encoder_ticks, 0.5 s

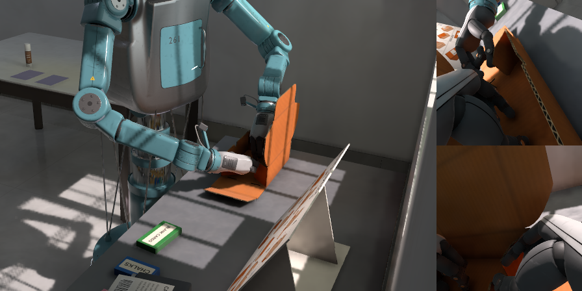R joints 24 35 -41 80 112 -34 -12, 463 -98 50, -18 86 -47, 98 21 0, 4, tips 16 34 122, 16 63 124, 7 43 70. L joints 51 27 -79 94 47 -43 -2, 429 12 18, 8 0 -100, -37 93 -3, 18, tips 15 -24 124, 15 -69 125, 6 -44 74. Torso joints 343. Base. Camera 1202 -1305 763, -52 74 -42, 80 59 5
2316,2441,1580,2955,3325,1663,1906,4,16,34,122,16,63,124,7,43,70,2625,2361,1148,3121,2585,1556,2020,18,15,-24,124,15,-69,125,6,-44,74,343,0,0,2048

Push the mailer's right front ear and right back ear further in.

2316,2444,1585,2952,3329,1656,1902,35,15,13,124,14,83,125,7,43,74,2620,2360,1147,3113,2586,1567,2015,15,16,-27,124,15,-69,126,6,-43,73,342,0,0,2048
